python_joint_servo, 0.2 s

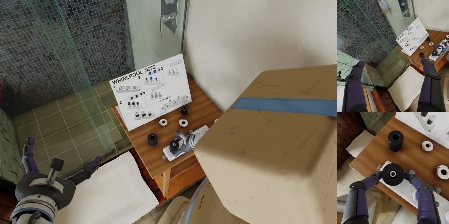R joints -23 13 -16 113 3 -53 99, 321 -232 79, 56 9 -82, 16 -99 0, 41, tips 0 -29 146, 0 29 147. L joints 92 51 -42 134 -76 -2 -170, 405 138 583, 58 -65 -49, -81 -41 -42, 126, tips 0 75 146, 0 -74 147. Torso joints 752. Base. Camera 114 178 1036, 30 -48 -82, -82 -57 3
right.servo_j([-0.404, 0.226, -0.278, 1.980, 0.049, -0.933, 1.736])
right.gripper.move(0.041)
right.move_thumb(0.000, -0.029, 0.146)
right.move_index(0.000, 0.029, 0.147)
left.servo_j([1.602, 0.895, -0.733, 2.336, -1.324, -0.027, -2.959])
left.gripper.move(0.126)
left.move_thumb(0.000, 0.075, 0.146)
left.move_index(0.000, -0.074, 0.147)
torso.move(0.752)
base.move(0.000, 0.000, 0.000)

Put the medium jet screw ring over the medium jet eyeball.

right.servo_j([-0.403, 0.224, -0.278, 1.966, 0.048, -0.921, 1.736])
right.gripper.move(0.026)
right.move_thumb(0.000, -0.024, 0.145)
right.move_index(0.000, 0.024, 0.146)
left.servo_j([1.602, 0.896, -0.733, 2.337, -1.323, -0.027, -2.960])
